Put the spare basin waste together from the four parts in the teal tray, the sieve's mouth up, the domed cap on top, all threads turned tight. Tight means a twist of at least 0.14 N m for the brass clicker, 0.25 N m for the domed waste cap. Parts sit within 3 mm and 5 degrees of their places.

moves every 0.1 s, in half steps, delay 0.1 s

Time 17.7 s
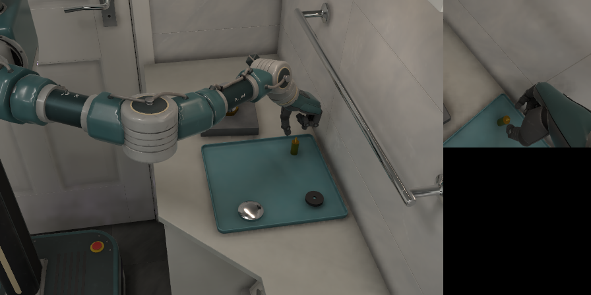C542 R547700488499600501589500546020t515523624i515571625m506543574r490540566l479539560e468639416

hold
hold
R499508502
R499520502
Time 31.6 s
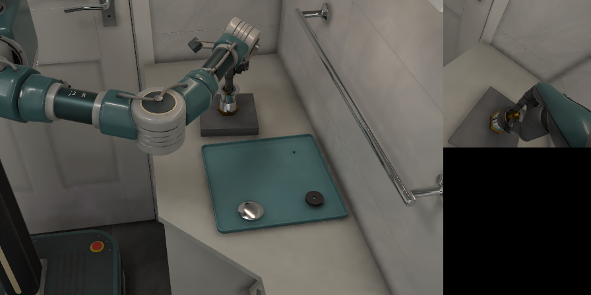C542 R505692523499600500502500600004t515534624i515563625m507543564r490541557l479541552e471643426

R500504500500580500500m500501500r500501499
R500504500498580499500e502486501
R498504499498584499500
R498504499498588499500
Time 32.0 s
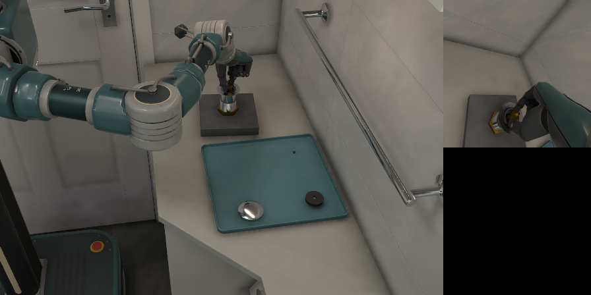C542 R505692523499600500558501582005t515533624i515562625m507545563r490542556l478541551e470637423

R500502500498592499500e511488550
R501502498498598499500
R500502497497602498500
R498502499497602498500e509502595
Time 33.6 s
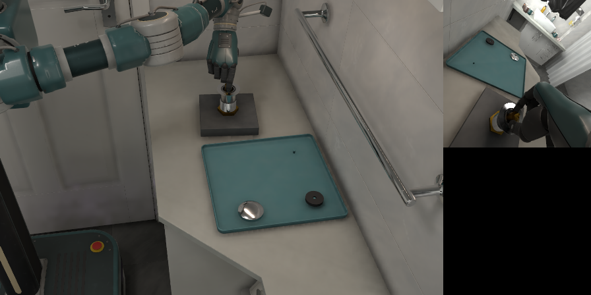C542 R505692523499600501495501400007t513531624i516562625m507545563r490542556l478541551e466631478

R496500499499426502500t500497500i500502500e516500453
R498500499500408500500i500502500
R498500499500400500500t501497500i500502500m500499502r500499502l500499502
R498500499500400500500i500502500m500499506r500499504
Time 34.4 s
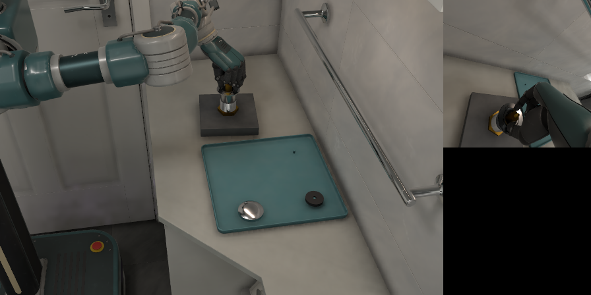C542 R505692523499600500594501467014t514526624i516567625m507544569r490541561l478539556e472625450

R497500500502400501500m500500502r500500502
R499502502502402501500i500500501l501500502e491510420
R499502502502406501500
R498502503502412501500l500500501
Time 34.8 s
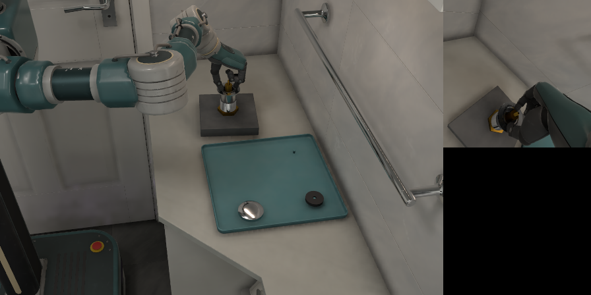C542 R505692523499600499587501549015t515526624i515568625m506543573r490540565l479539558e471627428

R498502503502418501500
R499502502502424501500
R499502502502426501500
R498500503502426501500i500500499
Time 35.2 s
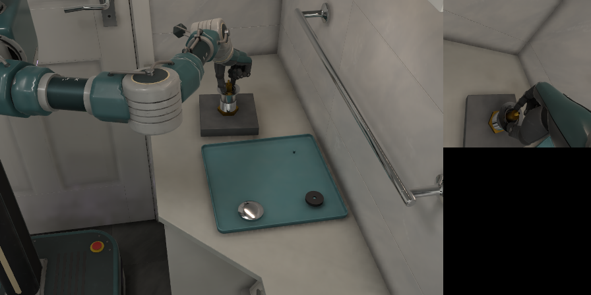C542 R505692523500600500550500587015t515526624i515568626m506543573r490540565l479539559e470630423

R498500503500424503500
R498500503499420502500m500500501e506580536
R499498502500412500500r500500501
R498500499500406500500t500502500i500499500m500500501l500500501
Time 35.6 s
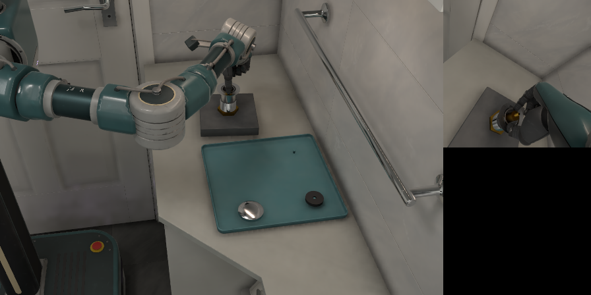C542 R505692523499600500495500600015t515526624i515567625m506544573r490540565l479539559e471642427

R499496502501414498500t500504500i500497500
R498498503500430500500
R496498502500460500500t500503500i500497500
R497498500500486500500t500503500i500497500
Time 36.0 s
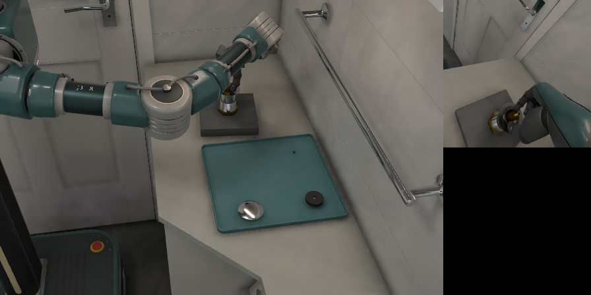C542 R505692523499600501438499578011t515529624i515565625m506543574r490540566l478539560e473647443

Ri500497500
Rl501500499
R498500503t501505498i501494498m500500497r500500497l501500498
R498500503498506499500t501508498i501492498l501500497
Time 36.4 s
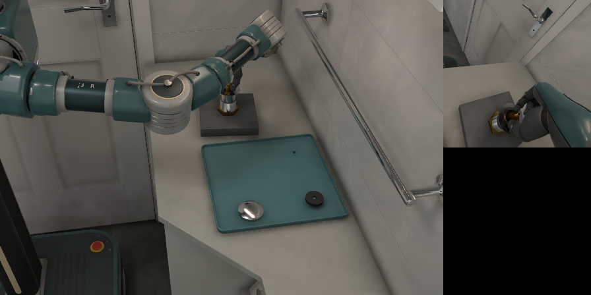C542 R505692523499600501433499574007t515531624i515564625m506543574r490540566l479539560e473647445

R499500502498528499500m500500497r500500497e500498473
R497500500500554500500t500508498i501492498m500500497r500500497l501500497
R497502500500578500500m500500497r500500497e493494424
R497502500498592499500t501508498m500500497r500500497l500500498
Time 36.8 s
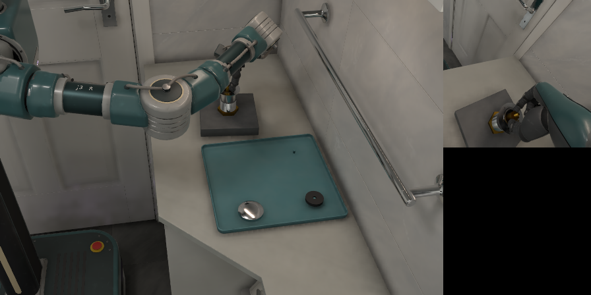C542 R505692523499600500450500587005t515532624i516562625m506544570r490540562l479539556e472647438

R497502500500592500500m500500497r500500497l500500498
R499504502500586500500
R499504502500582500500m500500497r500501497l500501498
R497504500500580500500
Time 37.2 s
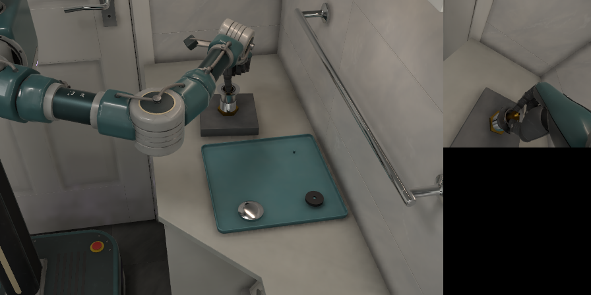C542 R505692523499600500522500598005t515533624i516562625m507544566r490540559l479539553e470640423

R497504500498578499500
R498504499497582500500t502508498m500501498r499501499l500501499
R500504500497586500500
R499504502498592499500
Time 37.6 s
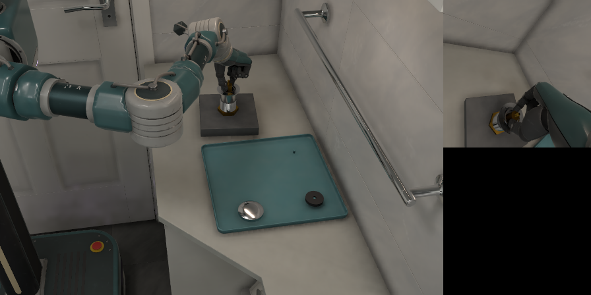C542 R505692523498600501568501574005t515533624i516562625m507544564r490541557l479540552e470636424

R498504499497598498500r500502499l500501499
R498504499496600499500
R499504502497602500500
R499502502497602500500e505510597
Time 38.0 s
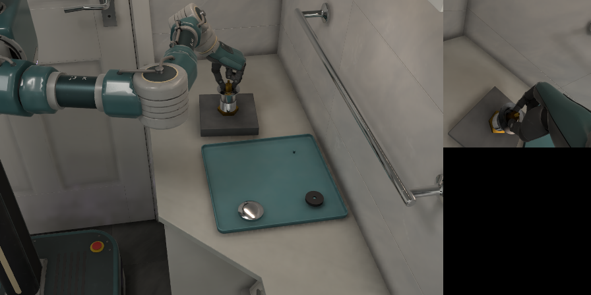C542 R505692524498600502599501512006t515533624i516562625m507545563r490543556l478542551e473635436

R497502500496602499500
R497502500494602501500
R497502500496602502500
R497502500497602500500
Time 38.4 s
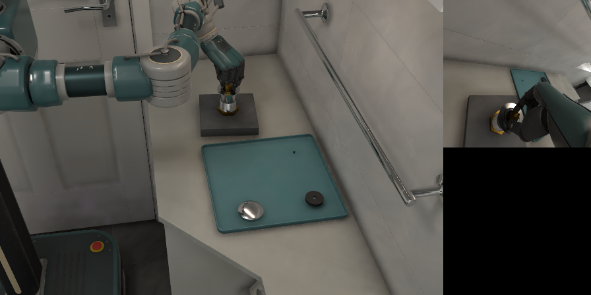C542 R505692524499600502580502440006t515532624i516561625m507545563r490543556l478542551e473638456

R496500502497602500500
R496500502497592500500e475444580
R496498502499578502500t503508498i501493498
R496498502500552500500t501504499i500497499
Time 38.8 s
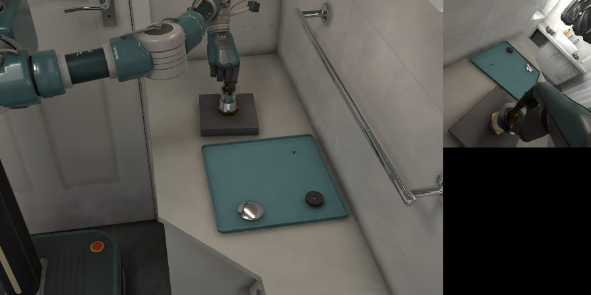C542 R505692524499600501518501402006t514533624i516562625m507545563r490543556l478542551e468633473

R496500502500524500500t500499500i500499500
R496500499500490500500i500500499
R496500499500456500500t499498500i500501500
R498500499500430500500t499497500i500501500e517500456
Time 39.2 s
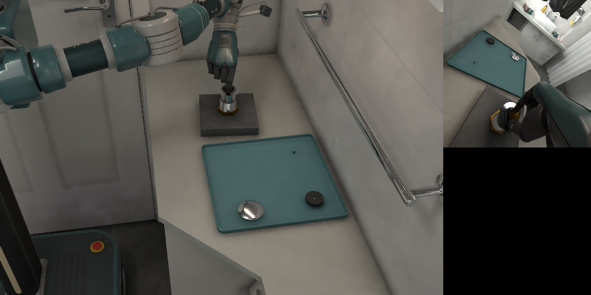C542 R505692524499600501498501400007t515532624i515564625m507545563r490543556l478542551e467631477

R498500499500412500500t500497500i500502500
R498500499500402500500
R498500499498400499500t500498500
R498500499500400500500
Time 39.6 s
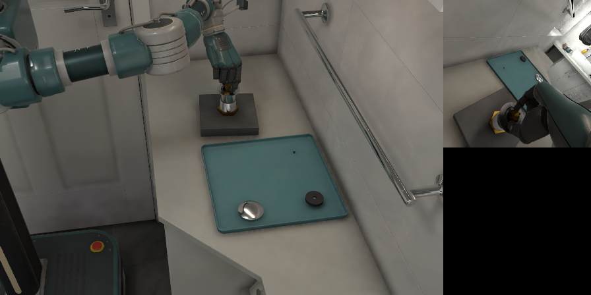C542 R505693524499600501558502418011t515529624i515566625m507545563r490543556l478542551e470628465

R498500499500400500500t500498500m500499502r500499502l500499501e509500411
R498500499500400500500
R497502500502400501500l500500501e499498408
R497502500502400501500
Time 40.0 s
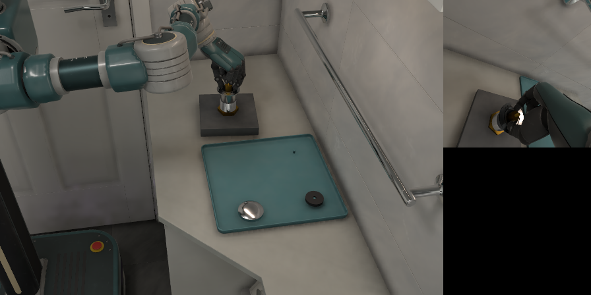C542 R505692524499600500598501481012t515528624i515566625m507544564r490542557l478541551e472627446

R497502500502400501500
R500502500502404501500l501500501e489510429
R500502500502412501500
R502502501502418501500t498499501
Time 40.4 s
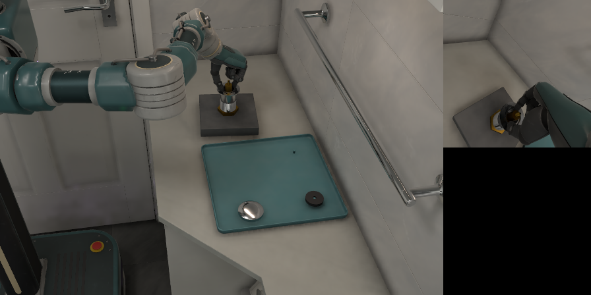C542 R504692524499600499585501553012t516528624i515566625m507544565r490542558l478541552e471627429

R500500503502422501500
R500500500502426501500
R499502502502428501500
R500500503502426501500t499499500
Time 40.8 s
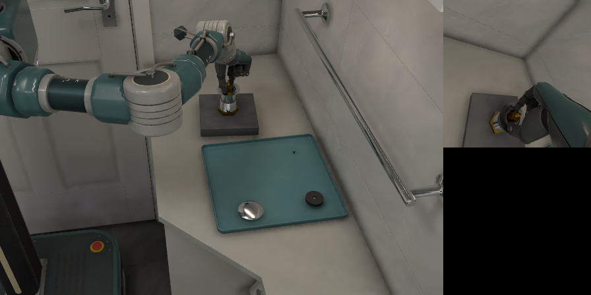C542 R505692523500600499540501592013t514527624i515566625m507544565r490542558l478541553e470632423

R500500503502422501500e507584532
R499500502502414501500
R497502500499404502500t501502500i500501501m500500510r500498508l501498507
R498498503500410500500t501505500i500498501
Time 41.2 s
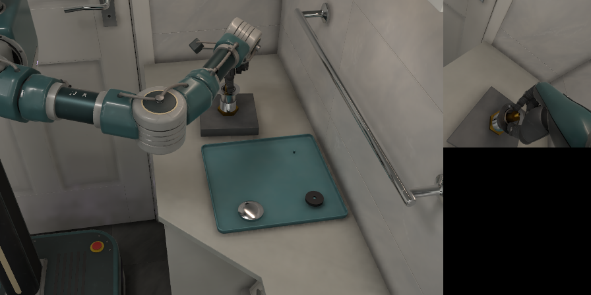C542 R505692523500600500473500596013t514527624i515566625m507544565r490542558l478541553e472646434

R497498505502426501500t501505500i500497500
R496498502500454500500t501501500i500499500
Rt500505499i500495499m499500499
Rt501509498i501491498m500500497r500500497l500500497
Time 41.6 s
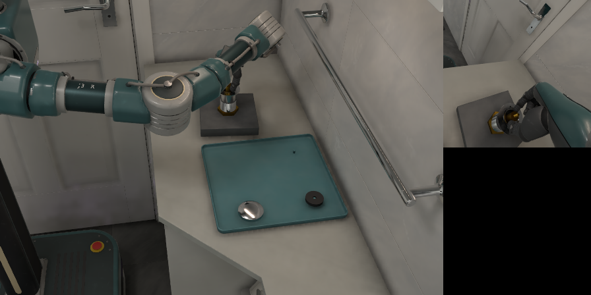C542 R505692524499600501434499575009t515530625i516564625m507544574r490540566l479539559e473647445

Rt501510497i501491497
R496500502500502500500t501510497i501491497m500500497r500500497
R496500502500522500500m500500497r500500497l501501498e501496478
R497500500500550500500i501492498m500500497l501501498
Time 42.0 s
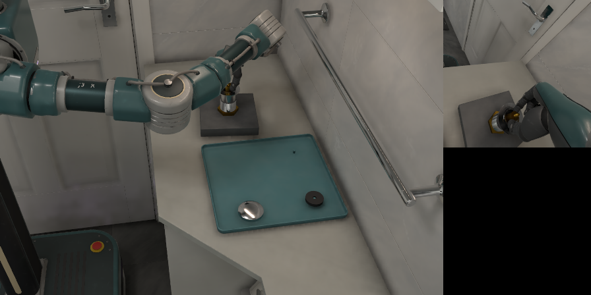C542 R505693523500600500434500575006t515532624i516561625m507544571r490540563l479539557e473647445

R497500500498574499500i501493498m500500497r500500497l501501498
R497500500497590500500m500500497r500500497l500500498
R497502500500592500500e490478434
R497502500501588498500t503510498m500500497r500501497l500500498
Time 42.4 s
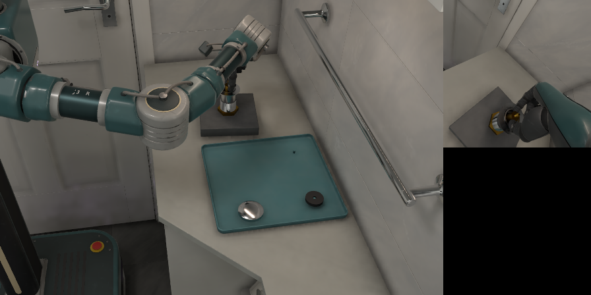C542 R505692523499600499479501598006t514532624i516561625m507544567r490540559l479540554e472646431

R497502500500582500500
R497502500500580500500m500500497l500501498
R496502502498580499500e501484496
R497502500498582499500t504509498m500501498r499501499
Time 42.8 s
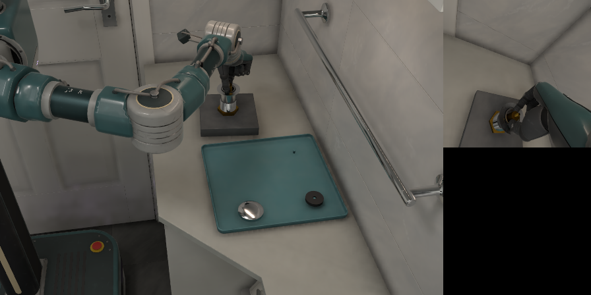C542 R505692523499600500540501592005t513533624i515562625m507544564r490541557l479541552e470638423

R499502502498584499500
R499504502498590499500
R497502500498596499500
R497502500497600498500e513496578
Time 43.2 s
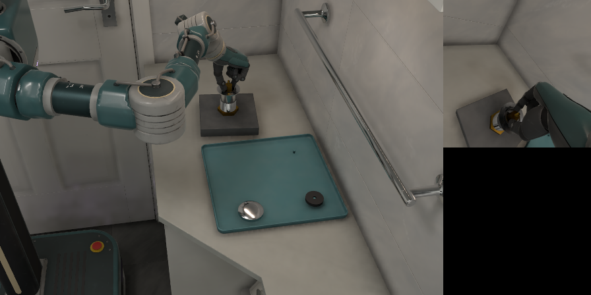C542 R505692524498600501587501550005t514533624i515562625m507545562r490542556l478541551e471637428

R499502502497602498500
R498502503497602498500e506504595
R496500502497602500500
R496500502497602500500
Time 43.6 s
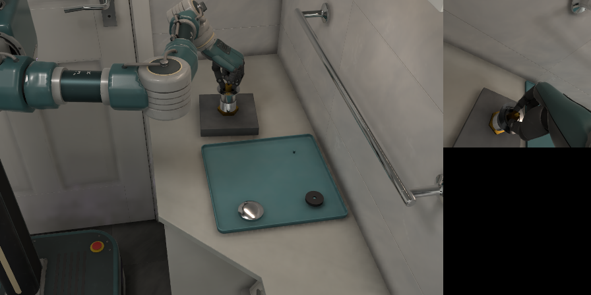C542 R505692524499600502597501477006t515533624i515562625m507545562r490542556l478541551e473637445

R496500502497602500500t502507498i501492498r500501500l500501500
R497500500497602500500
R496498502497602500500
R496498502497596500500
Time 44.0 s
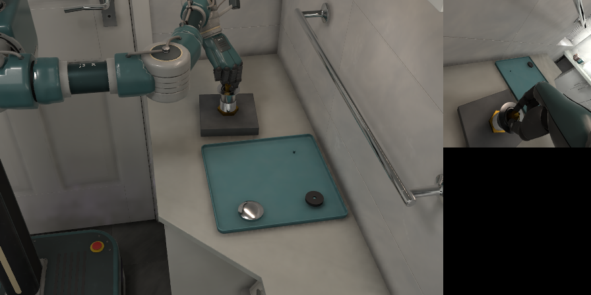C542 R505692524499600502555502416006t515533624i515562625m507545562r490543556l478542551e471640464

R496498502498580499500
R496496502500556500500t501504499i501495499
R496496502500528500500t500501500i500499500
R497498500500496500500t500499500i500501500
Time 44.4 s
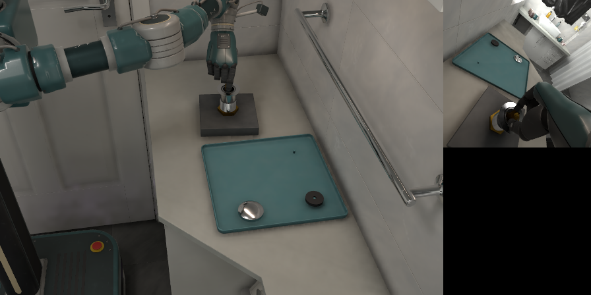C542 R505693524500600501498501400006t516533624i515563625m507545562r490543556l478542551e467632477

R497500500500464500500t500498500i500501500
R498500499500436500500t500497500i500501500e514502459
R498500499500414500500t500497500i500502500
R498500499500404500500t500497500i500503499e518492429
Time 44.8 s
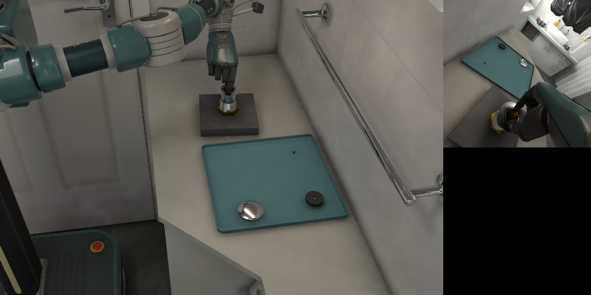C542 R504692524499600501529501404010t515530624i515565626m507545562r490543556l478542551e469630470

R500502497500400500500
R498502499500400500500t500497500i500501500m500499504r500498502l500499501
R498502499500400500500t499497500
R498502499500400503500t499497500i500499500r500500502l500500501
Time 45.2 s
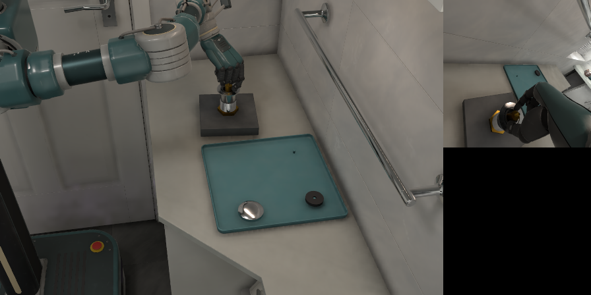C542 R505692524499600501582501442013t516528624i515568625m507545563r490542557l478542551e472627457

R497502500500400503500t499497500i500499500r500500501l501500501
R497502500502400501500t500499500r500500501l501500501e495500411
R497504500502398501500r500500501
R499502502502402501500t500501500l500499501
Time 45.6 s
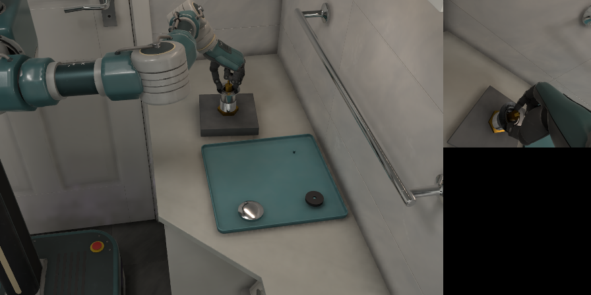C542 R504692524498600500597502524015t516525624i515567625m507544566r490541559l478541553e472627433

R499502502502410501500e490512441
R500502500503416500500t499500500
R500502500503422500500
R500502500502426501500
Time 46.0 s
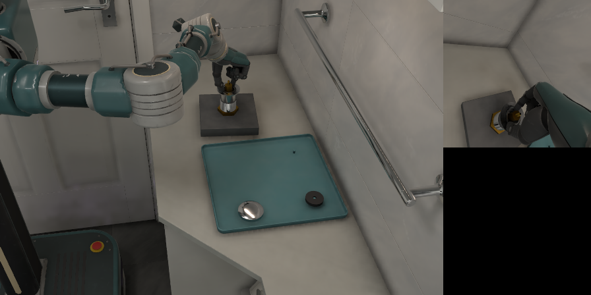C542 R504692524499600499560501580013t516527624i515566625m507544566r490541559l478540554e470630424

R500500503502426501500t498499500i500501500
R499500504502424501500
R498500503502422501500e506582526
R498500503502416501500t500500501
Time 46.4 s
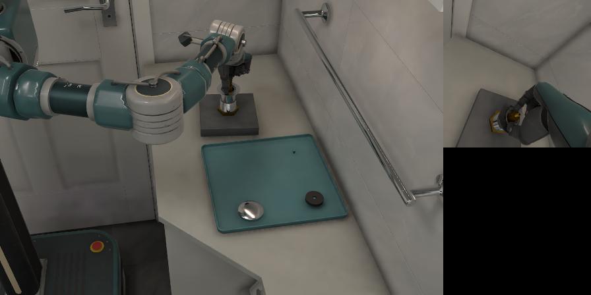C542 R505692523500600499516501599014t515526624i515566625m507544566r490541559l478540554e471636424

R499500502500406500500i500502501m500500505r500499505l501499504
R499498502500410500500t501505500i500497500m499500508r500499507l501499506
R497498500500422500500t500506500i500496500
R497498500500448500500i500495500
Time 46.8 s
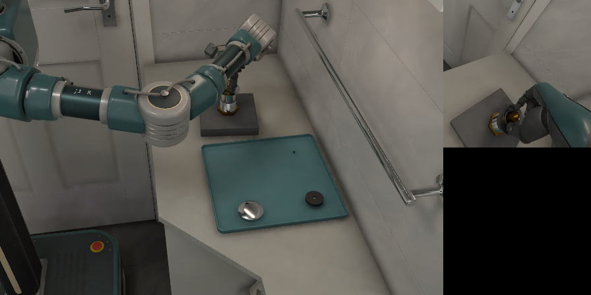C542 R505692524499600500453500588014t515527625i515567625m507544571r490540564l479539557e473647438

R497498500500478500500t500501500i499500500m500500501
Rt500505498i500497499m500500499r500500499l500500499
R498500503t500509497i501493498m500500497r500500497l500500497
Rt500510497i501492498l501500497
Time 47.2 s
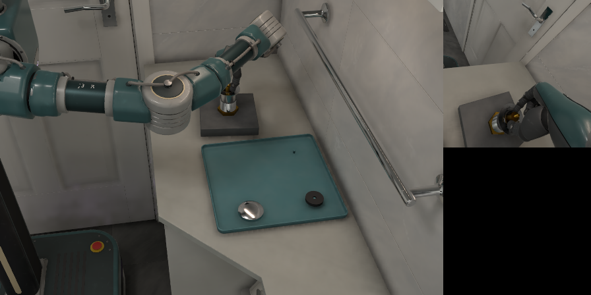C542 R505692523499600501433499575009t515530625i515564625m506544574r490540566l479539559e473647445

R498500503498518499500t500510497i501493498m500500497r500500497
R498500503498544499500m500500497r500500497l501501498e496498453
R497500500498570499500m500500497l500500498
R497500500498588499500t501510497m500500497r500500497l500500498
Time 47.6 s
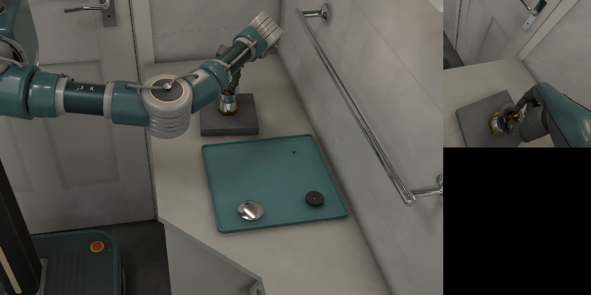C542 R505692523499600500452500588006t515531624i516561624m506544569r490540562l479540556e472646436

R497502500500592500500m500500497l500500498e489480429
R499502502502588501500m500500497r500501497l500501498
R499502502500584500500
R497502500500580500500t503509498m500500497r500501498l500501498
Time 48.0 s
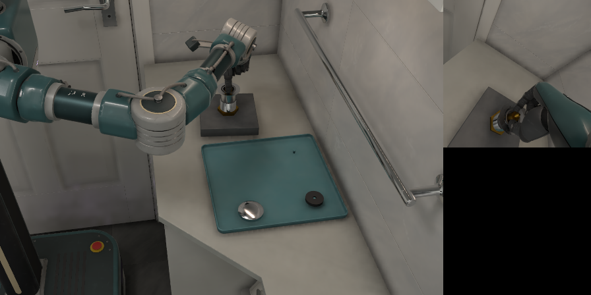C542 R505692523499600500508500600006t514532624i516561624m506544566r490540559l479540553e471642425

R497502500500578500500e500484493
R499502502499582502500
R499502502499586502500m500501499r500501499l500501499
R497502500497590500500
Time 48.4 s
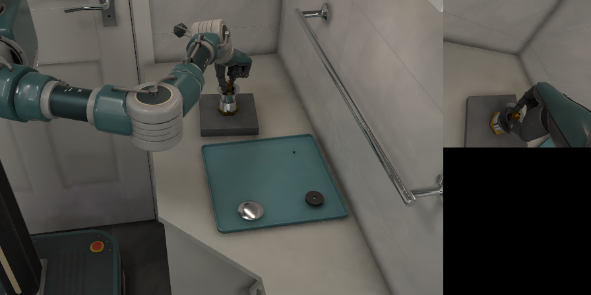C542 R505692524498600500563501578005t515533624i516562625m506544563r490541557l478541552e470637423

R497502500497596500500
R499502502497600500500r499501499e513494575
R499502502497602500500
R497500500496602499500
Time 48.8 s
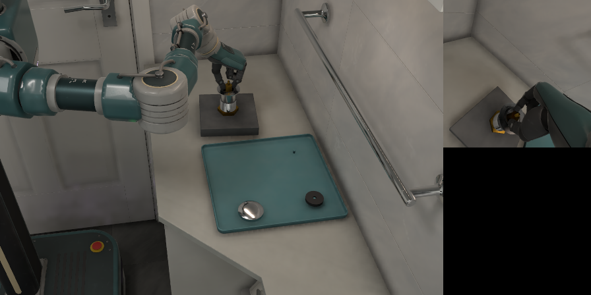C542 R505692524498600502598502519006t515533624i516562625m506545563r490542556l478542551e473636435

R497500500497602500500e501508592
R497500500497602500500
R497500500496602502500
R497500500496602502500
